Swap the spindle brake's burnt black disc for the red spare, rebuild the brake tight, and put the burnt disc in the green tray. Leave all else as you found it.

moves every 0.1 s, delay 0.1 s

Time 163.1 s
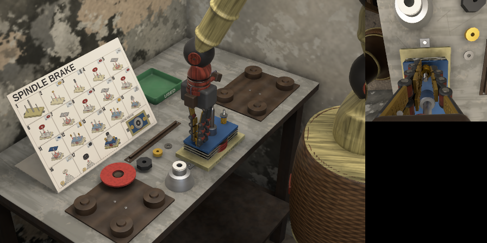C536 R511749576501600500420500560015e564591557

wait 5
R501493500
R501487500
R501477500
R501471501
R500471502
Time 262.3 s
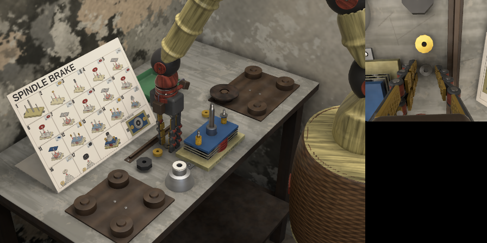C536 R489765590501600500420500560034e545609568

R501499500
hold
hold
hold
hold
hold
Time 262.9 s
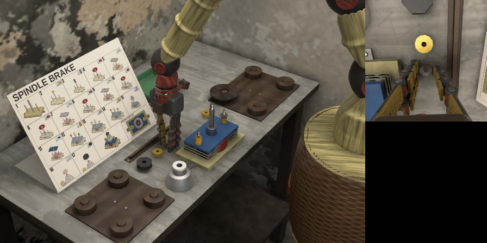C536 R489765590501600500420501560025e545609568

hold
hold
R501498500500500501492
hold
R501498500500500500500
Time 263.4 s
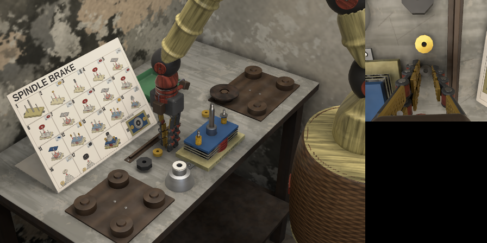C536 R489765590500600500420500560021e545609568

hold
hold
R501499500500500500504
hold
hold
R501492499
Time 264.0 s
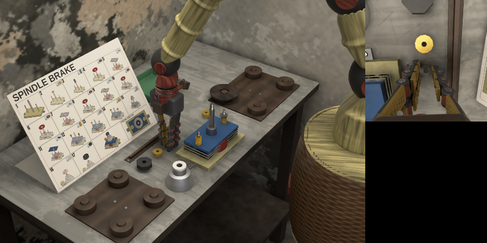C536 R489765590501600500420500560021e545609568

R501485499
R501474500
R502467499
R506463496
R511463493
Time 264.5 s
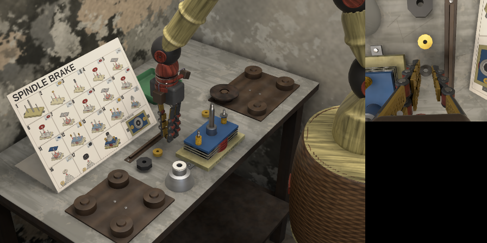C536 R489754590500600500420500560021e549603566

R519465488
R527468482
R535473477
R539478475
R535488478
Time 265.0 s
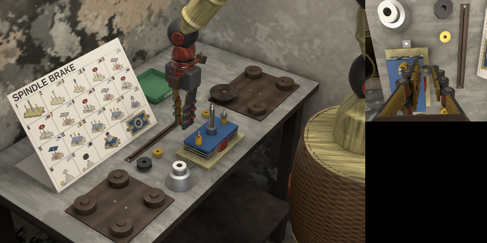C536 R502737581500600501420499560021e565589559

R525497484
R513503492
R504505498
R502505500
R502504501
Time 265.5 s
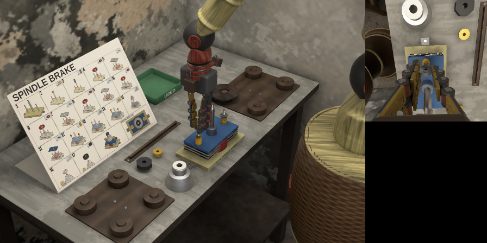C536 R511737575501600500420501560021e572585555

hold
R502499500
hold
hold
hold
R500500500
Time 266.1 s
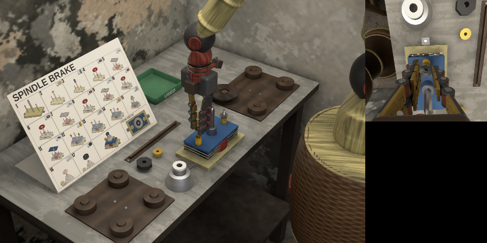C536 R512738576501600500420500560021e571585555

R500502500
R500503500
R501499500
hold
hold
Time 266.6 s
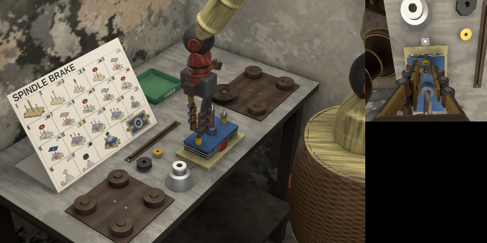C536 R511739575501600500420500560021e570586555

R501498500
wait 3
R501499500
R501501501
R501503501
R501504500
R501504500
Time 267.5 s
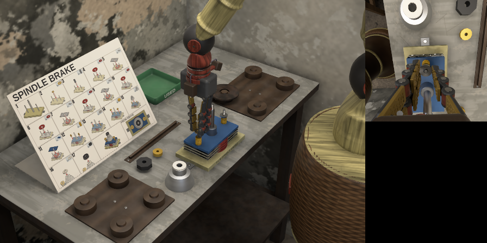C536 R511740576501600500420501560021e570586555

R501504500
R501504500
R501504500
R501504501
R501504501
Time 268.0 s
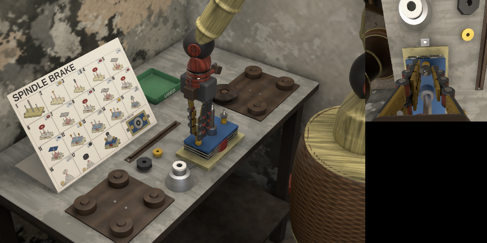C536 R511743576501600500420501560021e568588556

R501499500
hold
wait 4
R501499500500500500513
hold
hold
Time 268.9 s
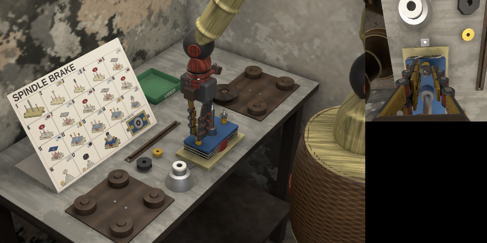C536 R511743576501600500420501560021e568588556

hold
hold
R501498501
hold
hold
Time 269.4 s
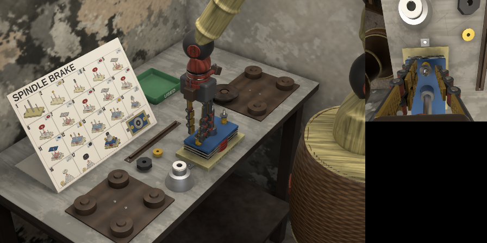C536 R511743576501600500420501560034e568588556

hold
R501493500
R501486500
R501476500
R502469500
R502464504
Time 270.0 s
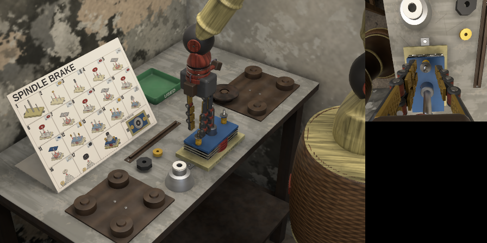C536 R511738576501600500420501560034e571586555

R503466509500499500506
R503471519500495500500
R505478529500490500500
R507488541500484500500
R509496549500480499500
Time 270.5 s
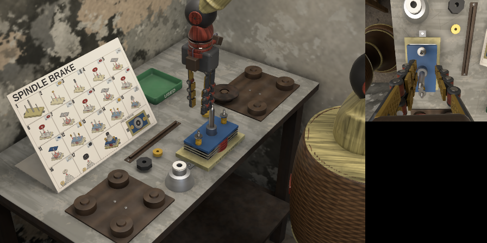C536 R512722583500600500416500554035e581579554

R510500554500479499500
R509501555501480500500
R510502554501480500500
R510504553501480500500
R509511549501480500500
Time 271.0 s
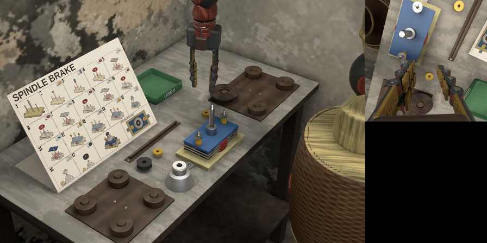C536 R516723614501600499401501516040e578583569

R508520542502482500500
R505531528502489500500
R503538514
R502542504
R501543500
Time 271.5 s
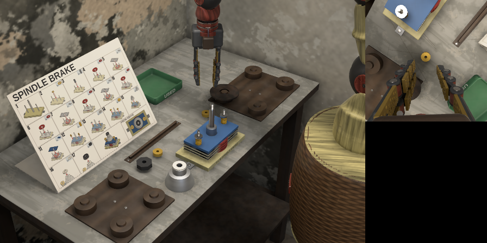C536 R518735630501600499400501495040e572591580

R501542498
R501537498
R501527498
R501516499
R500506499
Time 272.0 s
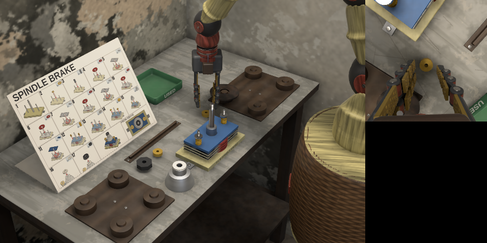C536 R519756630501600500400501495040e564602588

R501501498
hold
hold
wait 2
R500498499
hold
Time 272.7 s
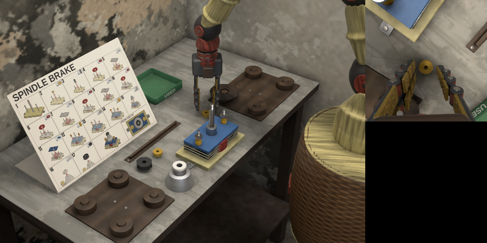C536 R518758630500600500400501495040e564603588

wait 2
R501504498
R501510499
R501513499
R501511499
R501506499
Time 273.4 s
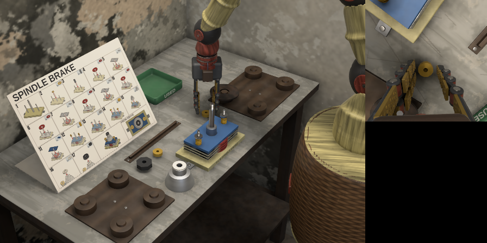C536 R518763630501600500400501495040e562607590

R501501499
hold
R501498499500500500477
hold
hold
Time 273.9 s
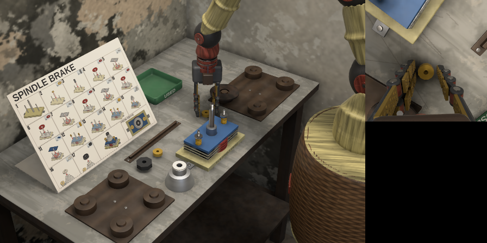C536 R519764630501600500400501495040e561607591

hold
hold
hold
hold
hold
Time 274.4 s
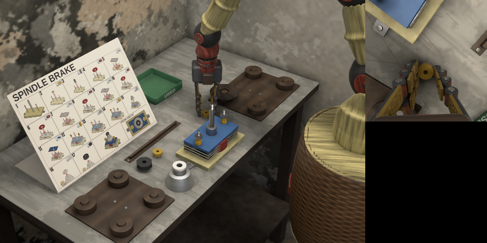C536 R519764630501600500400501495028e561607591

hold
hold
hold
hold
R501493499
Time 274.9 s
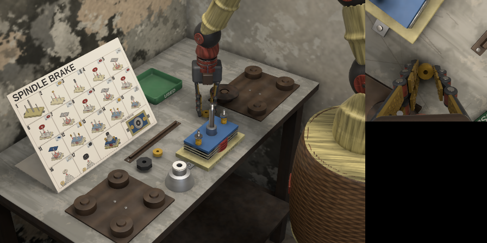C536 R519764630501600500400501495027e561607591

R501487498
R501478496
R503471493500499500500
R505468488500497500500
R508470482499494500500
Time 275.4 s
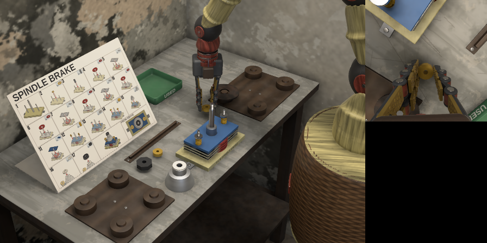C536 R519754629500600501400500494027e566599585

R511471475499485500500
R513470468500476500500
R515471463500472500500
R516473462500473499500
R514479466499476499500
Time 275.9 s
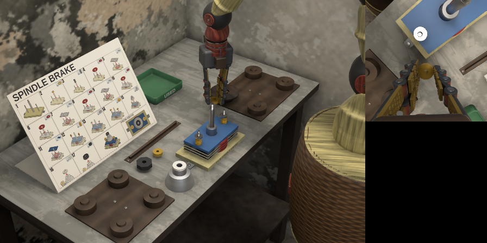C536 R525741615500600501407500464027e575589574

R511485472499479499500
R508493480499487499500
R506499486
R504503492499500500500
R502504497
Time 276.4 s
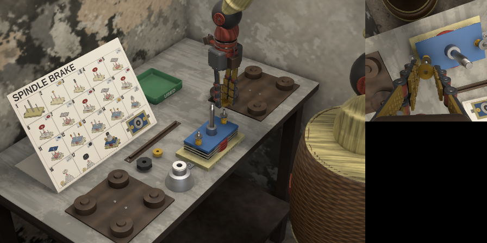C536 R531735602501600501421501438027e582583564

R501503500
R501502500
hold
R501500499
hold
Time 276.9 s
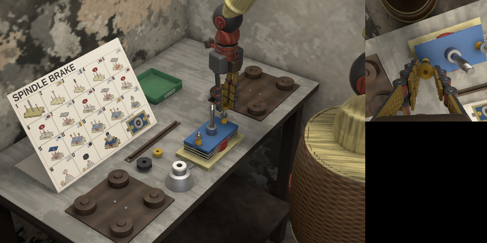C536 R531737602501600500421500439027e581584565

hold
hold
R500499500
R500501501
R500503501
R501503500
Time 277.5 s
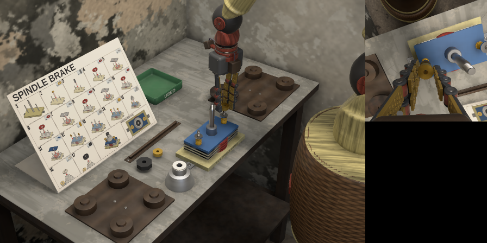C536 R531738602501600500421500439027e581584566

R501503499
R501503499
R501504499
R501503500
R501503500
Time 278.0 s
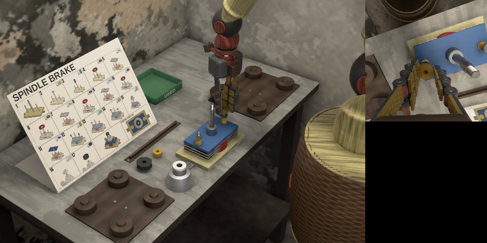C536 R531741602501600500421500439027e579586567

R501502499
R501498499
hold
hold
hold
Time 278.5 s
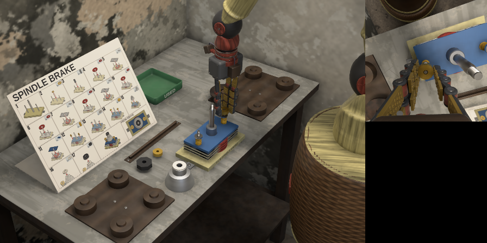C536 R531742602501600500421500439027e579586567

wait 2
R500498499500504500500
R500499499500524500500
R500499499500546500500
R500499499500558500500
R500499499500560500500
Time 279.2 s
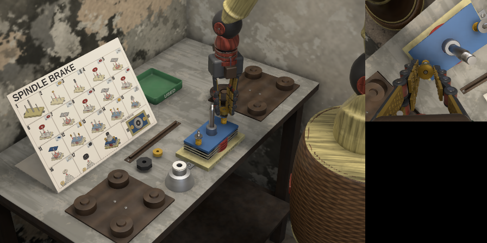C536 R531742602501600500402501479027e578586567

R500499499500560500500
R500499499500561500500
R500499499500561500500
R500499498500560500500
R500499498500560501500
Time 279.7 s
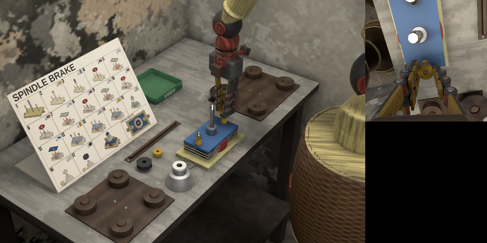C536 R531742602501600500438500578027e578586567

R500499498500561501500
R499499498500561500500
R499499499500560500500
R499499499500560501500
R499499499501561501500
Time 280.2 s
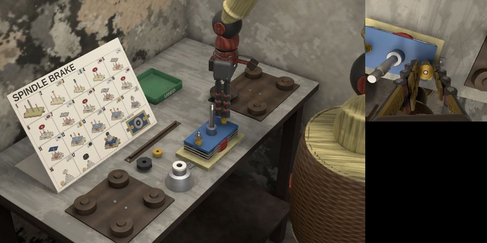C536 R531742602501600500541500591027e578586567

R499499499501561501500
R499499499500560501500
R499499499500560501500
R499499499501560501500
R499499500501561501500
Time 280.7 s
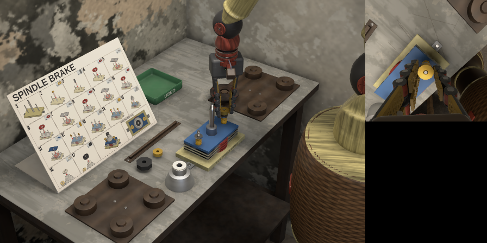C536 R531742602501600500600499504027e578586567

R499499500500561501500
R499499500500560501500
R499499500500560501500
R499499500500561501500
R499499500501561500516
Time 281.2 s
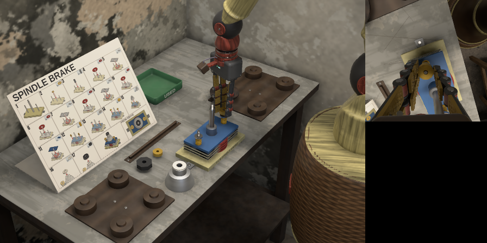C536 R531742602501600500548499412027e578586567

R500499500501560500500
R500499500500552501500
R500499500500511501500
R500499500501467501500
R501499499501445500500
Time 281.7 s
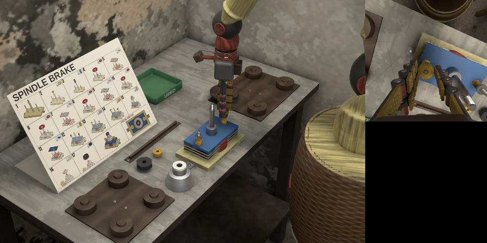C536 R531742602500600500488500401034e578586568

R502498499500440500500
R501498499500440500500
R501498500500440500500
R501499500500440500500
R501499500500440500500
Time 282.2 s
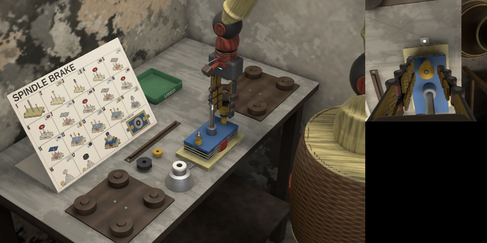C536 R531742602500600500589500454043e578586567

R501499499500440500500
R501498499500440500500
R501498499500440500500
R501499500500440500500
R501499500500440500500
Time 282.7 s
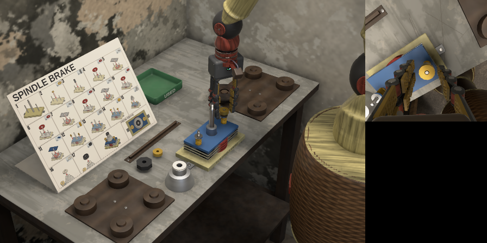C536 R531742602500600500587500550043e578586567

R501499500500440500500
R501498499500440500500
R501498499501440500500
R501498499501440500500
R501499499500440500500
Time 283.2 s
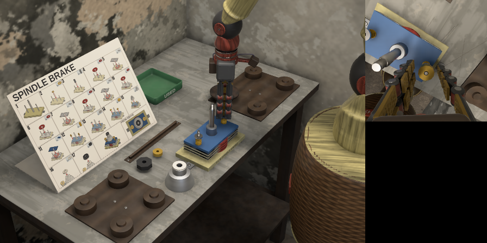C536 R531742602500600500494500600043e578586567

R500499500500440500500
R500499500500440500500
R501498499500440500500
R501498499500440500500
R501498500500440500500
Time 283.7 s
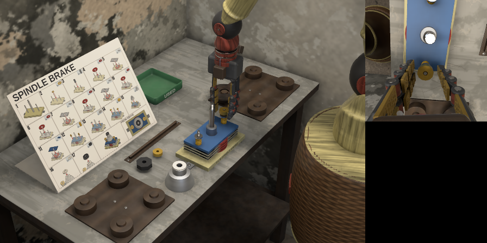C536 R531742602500600500408500539043e578586567

R501499500500440500475
R501499499500440500500
R501499499500444500500
R501498499500465500500
R501498499500487500500
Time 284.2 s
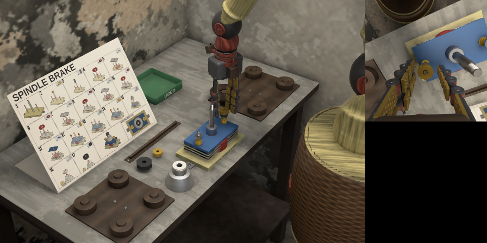C536 R531742602501600500420501440040e578586568

hold
hold
hold
hold
R500499500500525501500
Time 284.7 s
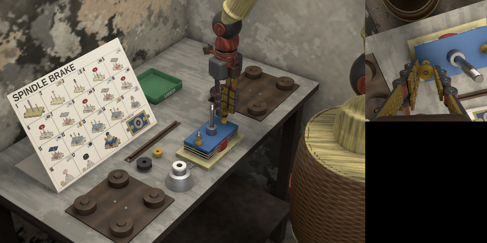C536 R531742602501600500423501436027e578586567

R500499500500550501500
R500499500500560500500
R500499500500560500500
R500499499500561500500
R500499499500561500500
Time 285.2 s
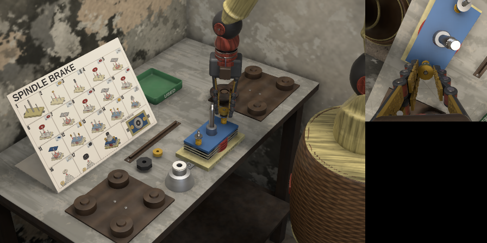C536 R531742602501600500402501520027e578586568

R500498499500561500500
R500498499500561500500
R500498499500560500500
R500498499500560501500
R500498499500561501500
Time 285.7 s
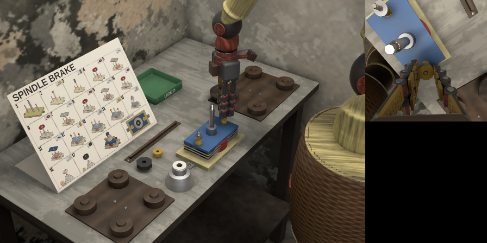C536 R531742602501600500475500597027e578586568

R500498499500561500500
R500498499500561500500
R500498499500561500500
R499498499501561501500
R499498499501561500500
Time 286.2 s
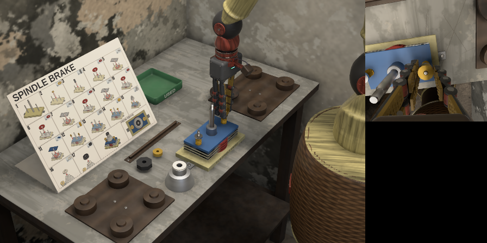C536 R531742602501600500576500565027e578586568

R499498499500560500500
R499498499500560501500
R499498499500561501500
R499498499500561501500
R499498499501561500500
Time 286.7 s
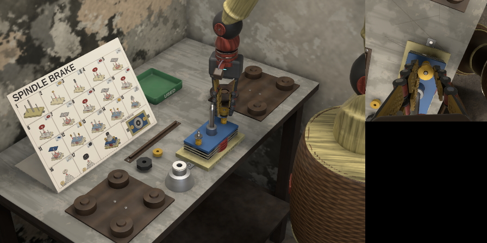C536 R531742602501600500587499451027e578586568

R499498499501561500500
R499498500500561501500
R499498500500561501517
R499498500501560501500
R499498500501552501500
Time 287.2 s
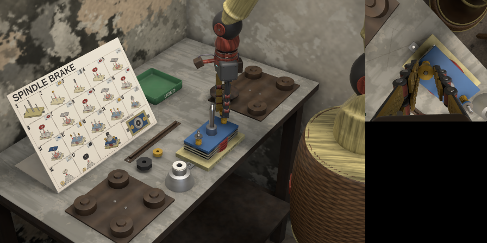C536 R531742602501600500506500400027e578586568

R499498500500512501500
R501499499500467500500
R502499499500444500500
R502498499500440500500
R501498500500440500500
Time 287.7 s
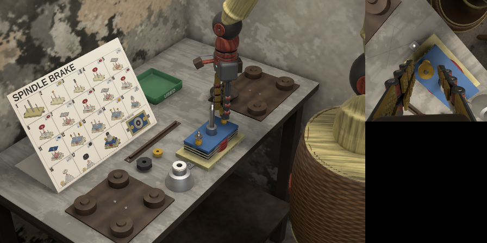C536 R531742602500600500531500405044e578586568

R501498500500440500500
R501499499500440500500
R501499499500440500500
R501499499500440500500
R501498500500440500500
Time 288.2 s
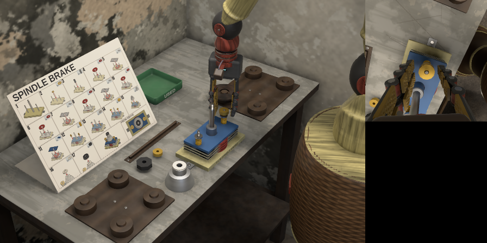C536 R531742602501600500599499485044e578586568

R501498500500440500500
R501498500500440500500
R501499499500440500500
R501499499500440500500
R501499499500440500500
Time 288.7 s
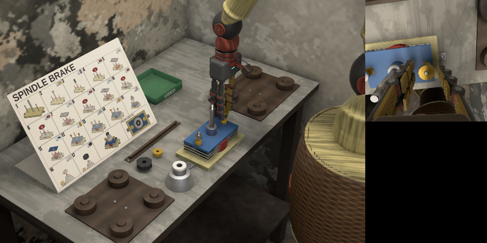C536 R531742602501600500548500588044e578586568

R500498500500440500500
R500498500500440500500
R501499500500440500500
R501499499500440500500
R501499499500440500500
